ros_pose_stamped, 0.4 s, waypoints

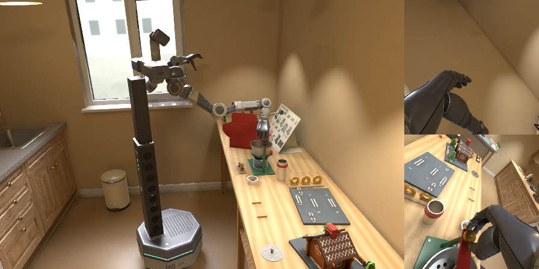R 522 -530 225, -1 1 -100, -62 -79 0, 17, tips 4 30 123, 22 62 125, 2 63 125, -10 43 56, -22 41 51. L 519 420 600, 73 22 -64, -62 -19 -77, 96, tips 15 12 123, 21 -106 124, 4 -106 125, -13 -107 122, -28 -104 102. Base. Camera -513 -1873 942, 38 85 -37, 90 -43 -4
right_pose: {position: {x: 0.5222, y: -0.5302, z: 0.2245}, orientation: {x: -0.945, y: 0.326, z: 0.004, w: 0.002}}
right_gripper: {position: 0.0174}
right_thumb: {thumb_x: 0.0040, thumb_y: 0.0302, thumb_z: 0.1227}
right_index: {index_x: 0.0218, index_y: 0.0617, index_z: 0.1247}
right_middle: {middle_x: 0.0024, middle_y: 0.0635, middle_z: 0.1249}
right_ring: {ring_x: -0.0100, ring_y: 0.0428, ring_z: 0.0557}
right_little: {little_x: -0.0217, little_y: 0.0414, little_z: 0.0511}
left_pose: {position: {x: 0.5186, y: 0.4204, z: 0.6005}, orientation: {x: -0.728, y: 0.540, z: -0.251, w: 0.340}}
left_gripper: {position: 0.0960}
left_thumb: {thumb_x: 0.0150, thumb_y: 0.0120, thumb_z: 0.1231}
left_index: {index_x: 0.0211, index_y: -0.1057, index_z: 0.1242}
left_middle: {middle_x: 0.0040, middle_y: -0.1062, middle_z: 0.1253}
left_ring: {ring_x: -0.0126, ring_y: -0.1069, ring_z: 0.1215}
left_little: {little_x: -0.0282, little_y: -0.1044, little_z: 0.1022}
base: {forward: 0.0000, left: 0.0000, turn_left: 0.000}

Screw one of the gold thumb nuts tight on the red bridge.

right_pose: {position: {x: 0.5259, y: -0.5316, z: 0.2255}, orientation: {x: -0.932, y: 0.362, z: -0.001, w: 0.004}}
right_gripper: {position: 0.0024}
right_thumb: {thumb_x: 0.0295, thumb_y: 0.0708, thumb_z: 0.1020}
right_index: {index_x: 0.0208, index_y: 0.0430, index_z: 0.1161}
right_middle: {middle_x: 0.0052, middle_y: 0.0442, middle_z: 0.1151}
right_ring: {ring_x: -0.0101, ring_y: 0.0431, ring_z: 0.0555}
right_little: {little_x: -0.0205, little_y: 0.0396, little_z: 0.0527}
left_pose: {position: {x: 0.5204, y: 0.4196, z: 0.6000}, orientation: {x: -0.727, y: 0.544, z: -0.251, w: 0.335}}
base: {forward: 0.0002, left: 0.0003, turn_left: 0.000}
